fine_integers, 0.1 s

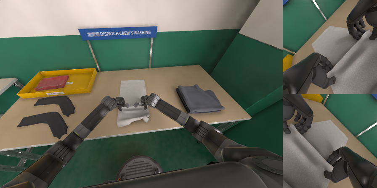R 501 -94 17, 0 0 -100, 99 17 0, 26, tips 15 24 125, 21 66 126, 4 64 125, -13 60 122, -28 63 109. L 512 84 17, 0 0 -100, -96 29 -1, 27, tips 15 -24 125, 21 -66 126, 4 -66 126, -13 -62 121, -28 -61 109. Base. Head -8 48. Camera 70 -11 654, 66 -9 -75, -14 -99 0
50052,-9428,1718,20254,24006,65,2627,1467,2392,12468,2132,6596,12573,435,6441,12524,-1289,5957,12194,-2794,6263,10915,51204,8385,1730,-18710,25207,-75,2681,1474,-2394,12460,2126,-6584,12585,414,-6565,12550,-1293,-6187,12148,-2773,-6138,10912,0,0,0,-1390,8366

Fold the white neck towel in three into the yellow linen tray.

50002,-9564,1319,20287,23991,-19,1606,1467,2992,12468,2132,5996,12573,435,5941,12524,-1289,5357,12194,-2794,5763,10915,51132,8537,1308,-18749,25202,29,1627,1474,-2994,12460,2126,-5884,12585,410,-6111,12554,-1293,-5687,12148,-2773,-5638,10912,-4,2,0,-1381,8362
